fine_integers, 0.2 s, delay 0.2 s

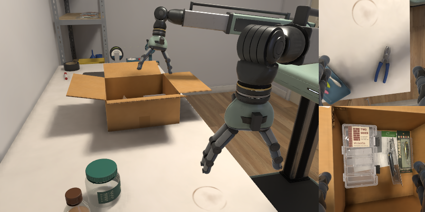R 666 -255 214, 19 31 -93, 98 3 20, 126, tips 0 -75 146, 12 74 147, -12 74 147. L 625 466 206, 0 0 -100, -98 20 0, 126, tips 0 75 145, 12 -74 147, -12 -74 147. Camera 880 847 528, -19 -89 -41, -98 21 0
66630,-25541,21446,-20628,-21941,-5519,12610,0,-7491,14558,1151,7365,14673,-1151,7364,14674,62497,46590,20581,19775,-24335,17,12610,0,7515,14544,1152,-7410,14652,-1152,-7409,14653

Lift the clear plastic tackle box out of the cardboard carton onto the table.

67589,-24674,19800,-22273,-20094,-5989,12610,0,-7487,14560,1151,7360,14675,-1152,7360,14675,62815,50273,19103,17314,-26222,-80,12610,0,7516,14543,1152,-7410,14652,-1151,-7410,14652
